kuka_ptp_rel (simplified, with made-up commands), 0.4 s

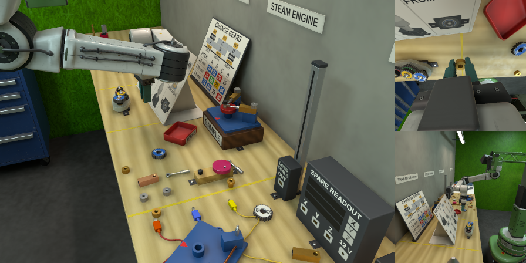R joints 4 74 -94 90 -106 86 -101, 675 340 120, 0 0 -100, 15 -99 0, 24. Torso joints 528. Base. Camera 477 -788 683, 29 79 -54, 94 -34 0

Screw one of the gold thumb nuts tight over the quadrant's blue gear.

PTP_REL {A1 -13.82, A2 -0.24, A3 1.88, A4 -8.13, A5 0.31, A6 -0.33, A7 -10.06}
GRIP(12.5)
SET_torso({t1 1.1})
